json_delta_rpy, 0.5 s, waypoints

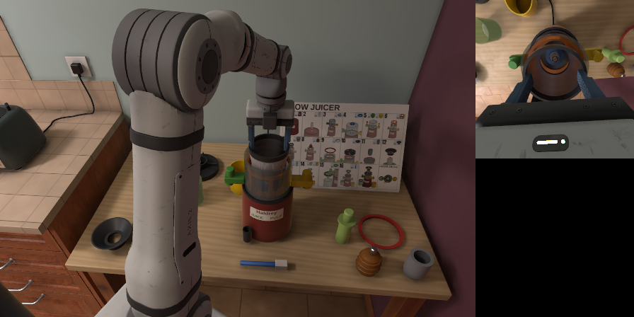R 525 66 319, 0 1 -100, 44 -90 -1, 77. Base. Camera -56 -226 816, 64 43 -64, 53 -85 -4

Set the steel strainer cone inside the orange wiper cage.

{"arm": {"position": {"x": 0.2, "y": 0.2, "z": -36.5}, "grip": 0.72}, "base": {"forward": 0.1, "left": 0.0, "turn_left": 0.0}}
